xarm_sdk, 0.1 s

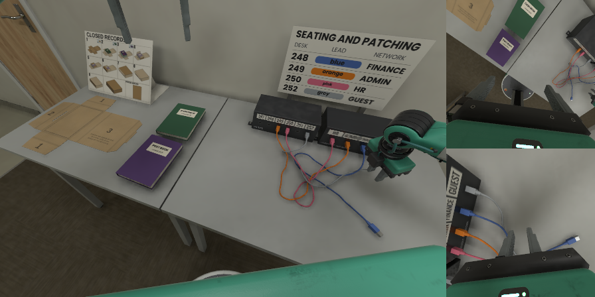R 406 -540 82, 1 -26 -97, -100 -3 -1, 27. L 574 69 453, 0 0 -100, 0 -100 0, 110. Base. Camera 132 -12 583, 66 -8 -75, -12 -99 0
right.set_servo_cartesian([406.1, -540.2, 81.9, -179.6, -15.0, -88.3])
right.set_gripper_position(207)
left.set_servo_cartesian([573.5, 69.4, 453.1, -179.9, 0.1, 0.0])
left.set_gripper_position(850)
base.move(0.0, 0.0, 0.0)

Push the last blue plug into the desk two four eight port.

right.set_servo_cartesian([376.3, -524.8, 81.5, -180.1, -14.9, -109.7])
left.set_servo_cartesian([573.7, 69.4, 453.0, -179.9, 0.0, 0.0])
base.move(0.1, 0.0, 0.0)
